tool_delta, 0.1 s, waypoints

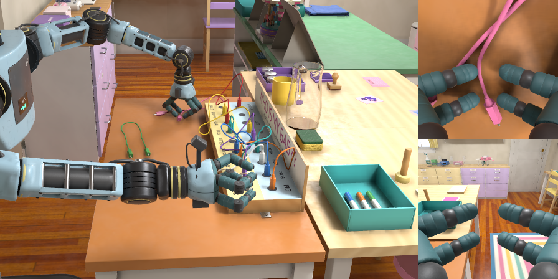R 102 470 838, 100 0 9, 9 -1 -100, 19, tips 19 -18 109, 19 18 109, -19 18 109, -19 -18 109. L -79 704 1691, -1 100 0, 93 1 -37, 19, tips 19 18 109, 19 -18 109, -19 -18 109, -19 18 109. Base. Camera 696, 1 42 91, 100 -2 0

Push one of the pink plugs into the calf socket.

R500500501500500500499t500500500i500500500m500500500r500499500 L502499506500500501486t500492501i500508501m500508501r500492501 B500500500
